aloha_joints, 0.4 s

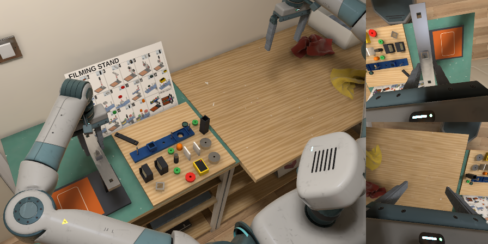R joints 123 41 -108 64 -70 104 -158, 683 -399 348, 0 0 -100, 0 100 0, 128. L joints 111 56 -98 94 102 -98 43, 607 394 218, 0 0 -100, -9 100 0, 40. Torso joints 621. Camera -92 431 1123, 57 -30 -76, -44 -90 2
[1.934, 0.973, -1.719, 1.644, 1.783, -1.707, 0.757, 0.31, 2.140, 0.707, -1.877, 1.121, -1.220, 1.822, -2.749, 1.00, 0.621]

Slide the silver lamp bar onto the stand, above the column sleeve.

[1.848, 0.995, -1.775, 1.694, 1.726, -1.585, 0.769, 0.00, 2.141, 0.707, -1.877, 1.121, -1.220, 1.823, -2.749, 1.00, 0.621]
